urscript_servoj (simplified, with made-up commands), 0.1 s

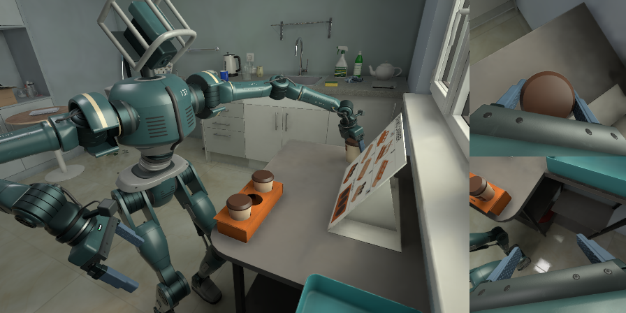R joints 61 93 -68 120 -73 53 -36, 397 -320 165, 32 47 -82, 83 -56 0, 110. L joints 90 66 -119 44 -86 51 42, 479 726 75, 20 36 -91, 86 -50 -1, 83. Torso joints 352. Base. Camera 837 -448 589, -63 64 -44, 73 68 -5
right: servoj([1.0690, 1.6174, -1.1932, 2.0944, -1.2727, 0.9284, -0.6219])
right: rq_move(1)
left: servoj([1.5693, 1.1598, -2.0731, 0.7622, -1.4965, 0.8944, 0.7272])
left: rq_move(64)
set_torso([0.352])
set_base([0.000, 0.000, 0.0000])

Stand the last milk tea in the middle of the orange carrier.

left: servoj([1.5825, 1.1656, -2.0735, 0.7710, -1.5046, 0.9032, 0.7289])
left: rq_move(73)
set_base([0.000, 0.000, -0.0003])
